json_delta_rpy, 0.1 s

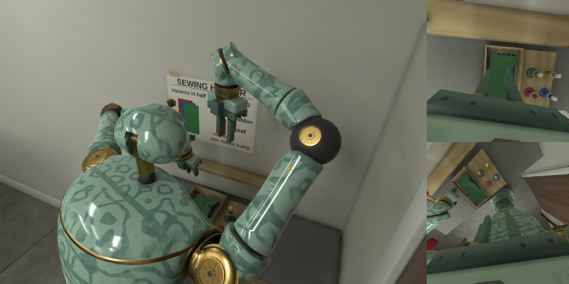R 315 -18 1354, 0 0 -100, -13 -99 0, 30. L 420 249 1012, 34 5 -94, 16 -99 0, 30. Base. Camera -196 -446 1749, 62 58 -53, 68 -73 1

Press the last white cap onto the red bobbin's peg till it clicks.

{"left": {"position": {"x": 3.7, "y": 19.1, "z": 2.3}, "rotation": {"roll": -0.3, "pitch": 0.2, "yaw": 1.0}}}
